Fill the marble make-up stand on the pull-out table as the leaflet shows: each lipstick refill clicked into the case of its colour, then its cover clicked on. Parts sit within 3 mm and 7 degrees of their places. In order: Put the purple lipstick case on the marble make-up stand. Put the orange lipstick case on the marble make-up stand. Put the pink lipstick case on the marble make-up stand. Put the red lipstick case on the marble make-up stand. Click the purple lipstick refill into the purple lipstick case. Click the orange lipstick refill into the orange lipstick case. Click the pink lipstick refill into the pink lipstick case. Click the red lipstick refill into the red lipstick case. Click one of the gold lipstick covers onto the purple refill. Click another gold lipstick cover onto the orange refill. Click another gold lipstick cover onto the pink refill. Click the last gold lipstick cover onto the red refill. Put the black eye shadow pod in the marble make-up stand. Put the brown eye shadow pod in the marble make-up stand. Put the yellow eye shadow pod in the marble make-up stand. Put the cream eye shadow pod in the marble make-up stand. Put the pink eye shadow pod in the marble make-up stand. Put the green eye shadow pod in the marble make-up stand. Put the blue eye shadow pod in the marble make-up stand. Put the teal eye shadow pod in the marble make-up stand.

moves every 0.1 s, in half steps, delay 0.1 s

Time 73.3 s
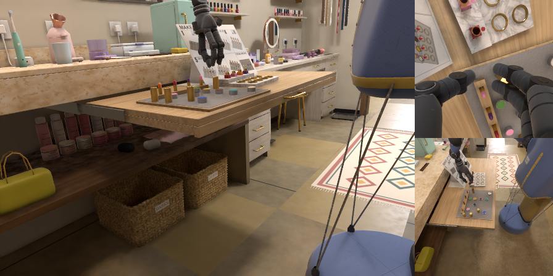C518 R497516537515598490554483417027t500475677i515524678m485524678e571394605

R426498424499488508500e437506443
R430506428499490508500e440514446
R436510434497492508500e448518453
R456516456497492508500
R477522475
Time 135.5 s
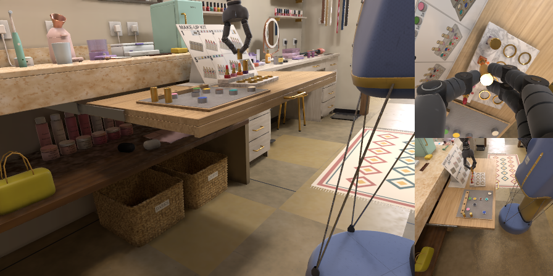C518 R533508577507600498598493479009t500484676i515515678m485515677e618391631

R497532497
R497542495503500499500
R499542496503500499500e482520504
R501534496e488516504
R501524496t500519491i500484493m500486494e494516506
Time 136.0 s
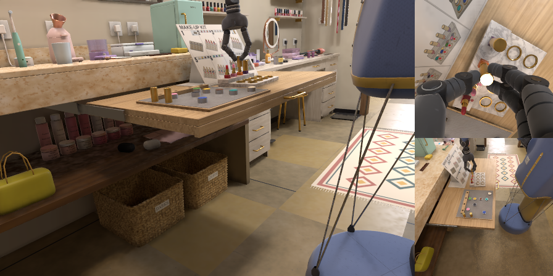C518 R532518577508600500598492479009t500484676i515515678m485515677e612395631

R501518496t500518492e497514508
R501514498i500485494m500487495
R501510498
R503514499t500520491i500483493m500485494
Rt500523489i500481492m500483493
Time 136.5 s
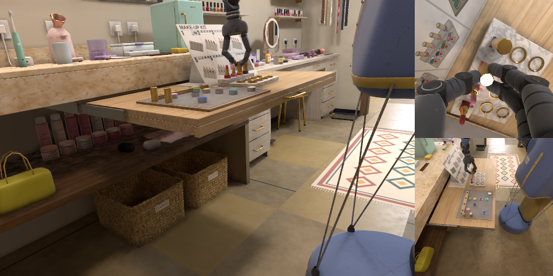C518 R532521577508600500598492479008t500484676i515515678m485515677e611397632

R503508499t500525487i500479491m500481492
R501496498
R501482496
R501480496
Rt500520491i500483493m500485494
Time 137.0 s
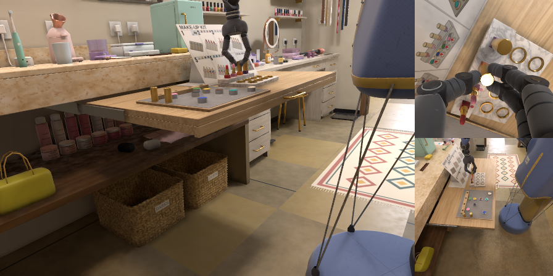C518 R532519577508600500598492479008t500485676i515515678m485515677e612396631

Rt500517493i500485494m500487495
hold
R501498498t500514494i500488495m500490496
R501506498t500505498i500496499m500497499
R501512496t500499500i500501500m500501500
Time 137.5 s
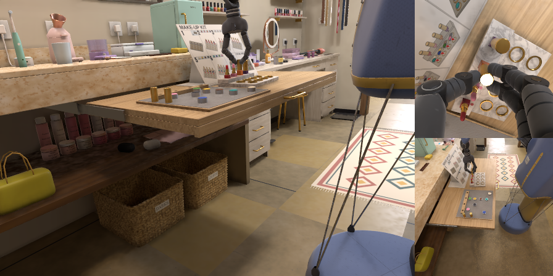C518 R532519577508600500598492479009t500484676i515515678m485515678e612396632

Rt500498500i500502500m500502500
Rt500497500i500503500m500503500
Rt500497500i500504500m500504500
R501492498t500493500i500507500m500507500
R501468498t500495500m500505500
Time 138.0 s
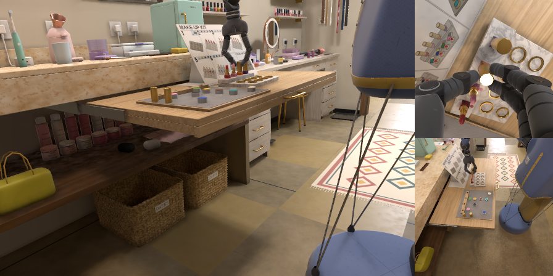C518 R532521577508600500598492480019t500479676i515521679m485521678e612397632

R499444496i500503499e515474492
R489442477e499466483
R476454458500498500500
R459470433
R447482414500498500500e427484460
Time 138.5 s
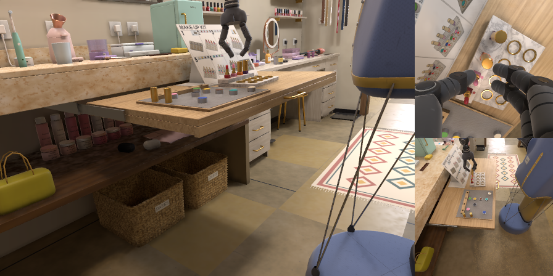C518 R527508569508600500598492480026t500475676i515524678m485524678e607389626

R443494407e417488453
R442498402499498502500e417492451
R442500402499496502500
R444502405
R442502404499498502500e422504448
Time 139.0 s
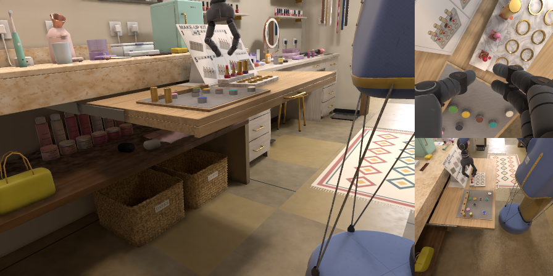C518 R513508546508600501598492483026t500475676i515524678m485524678e583386610

R442502404499498504500e424504443
R442502404499496504500e428506440
R444502405e429508436
R444502405497498501500e429510434
R444502405497496501500
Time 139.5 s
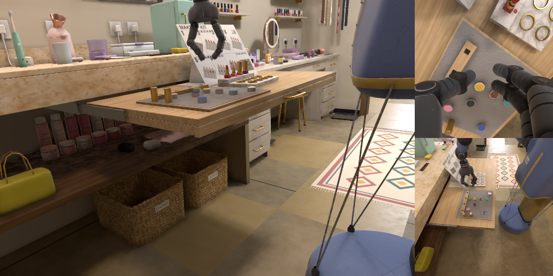C518 R497510520507600500599493485026t500475676i515524678m485524678e562386591

R444502405
R442502404499498502500
R442502404499498504500e441512419
R444502405499496504500
R444504405
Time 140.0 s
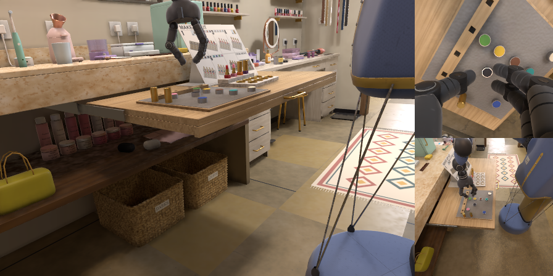C518 R479511491506600499599494488026t500475676i515524678m485524678e545389568

R445512407501498503500
R449526415501498503500
R457536426499498502500e458534431
R473540455499498504500e471532461
R490536480e482528485
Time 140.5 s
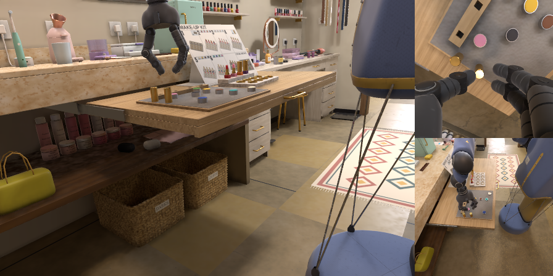C518 R467519471506600500599494490026t500475676i515524678m485524678e534396548

R499522496
hold
hold
R501498498
R501502498
